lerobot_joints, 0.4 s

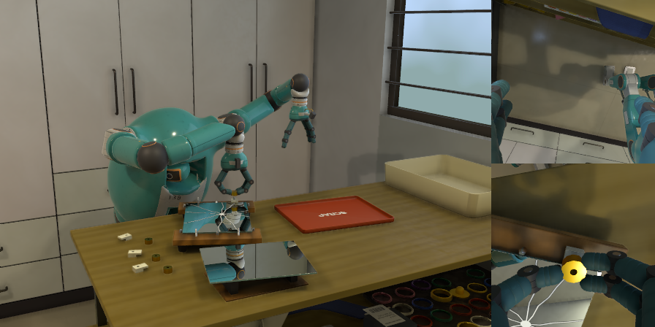R joints 119 38 -62 106 -83 102 -158, 424 17 76, 0 0 -100, 31 95 0, 15, tips 0 -18 128, 12 16 131, -12 14 130. L joints 127 137 -70 127 -61 109 -67, 270 450 171, -1 0 -100, 0 -100 0, 126, tips 0 75 145, 12 -74 147, -12 -74 147. Torso joints 341. Base. Camera 1816 -1011 640, -76 59 -26, 61 79 0
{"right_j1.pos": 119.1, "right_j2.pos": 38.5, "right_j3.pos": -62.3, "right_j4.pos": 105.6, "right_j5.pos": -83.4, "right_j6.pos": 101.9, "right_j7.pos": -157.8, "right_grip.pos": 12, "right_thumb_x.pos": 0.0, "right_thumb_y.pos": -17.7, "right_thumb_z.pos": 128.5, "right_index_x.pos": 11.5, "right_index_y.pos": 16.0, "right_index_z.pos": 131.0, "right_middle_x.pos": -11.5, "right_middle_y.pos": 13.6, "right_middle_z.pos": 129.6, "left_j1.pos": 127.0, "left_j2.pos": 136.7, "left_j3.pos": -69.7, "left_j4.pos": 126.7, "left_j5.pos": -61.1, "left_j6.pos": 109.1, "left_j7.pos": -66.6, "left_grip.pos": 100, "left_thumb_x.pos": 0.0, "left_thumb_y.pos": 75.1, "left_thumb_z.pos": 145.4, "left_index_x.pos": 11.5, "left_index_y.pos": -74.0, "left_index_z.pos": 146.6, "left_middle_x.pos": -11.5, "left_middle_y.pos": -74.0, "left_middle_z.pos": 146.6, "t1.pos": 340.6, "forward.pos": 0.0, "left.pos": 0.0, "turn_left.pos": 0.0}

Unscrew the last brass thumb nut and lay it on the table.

{"right_j1.pos": 119.8, "right_j2.pos": 38.4, "right_j3.pos": -62.0, "right_j4.pos": 104.6, "right_j5.pos": -82.8, "right_j6.pos": 102.4, "right_j7.pos": -156.9, "right_grip.pos": 1, "right_thumb_x.pos": 0.0, "right_thumb_y.pos": -12.7, "right_thumb_z.pos": 126.5, "right_index_x.pos": 11.5, "right_index_y.pos": 9.0, "right_index_z.pos": 127.0, "right_middle_x.pos": -11.5, "right_middle_y.pos": 10.6, "right_middle_z.pos": 128.6, "left_j1.pos": 127.0, "left_j2.pos": 136.7, "left_j3.pos": -69.7, "left_j4.pos": 126.7, "left_j5.pos": -61.1, "left_j6.pos": 109.1, "left_j7.pos": -66.6, "left_grip.pos": 100, "left_thumb_x.pos": 0.0, "left_thumb_y.pos": 75.1, "left_thumb_z.pos": 145.4, "left_index_x.pos": 11.5, "left_index_y.pos": -74.0, "left_index_z.pos": 146.6, "left_middle_x.pos": -11.5, "left_middle_y.pos": -74.0, "left_middle_z.pos": 146.6, "t1.pos": 340.6, "forward.pos": 0.1, "left.pos": 0.0, "turn_left.pos": 0.0}
